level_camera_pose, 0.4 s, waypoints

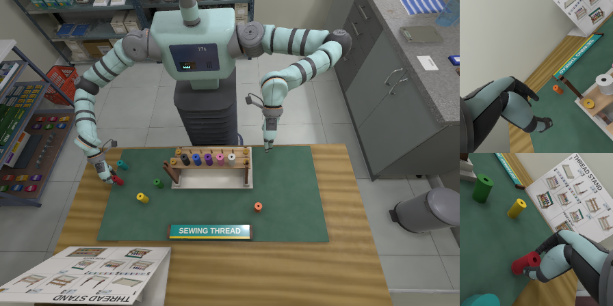R -557 845 339, 0 100 0, 26 0 -96, 12, tips 13 21 104, 12 56 105, 6 36 56. L 96 646 383, 0 100 0, 1 0 100, 25, tips 13 -13 104, 12 -66 105, 5 -36 62. Base. Camera 913, -5 88 48, 100 5 0
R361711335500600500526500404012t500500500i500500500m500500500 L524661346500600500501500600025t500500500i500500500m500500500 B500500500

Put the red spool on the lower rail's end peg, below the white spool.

R378703345500600500536500407000t502520493i503480493m500500498 Li500501500 B500499500
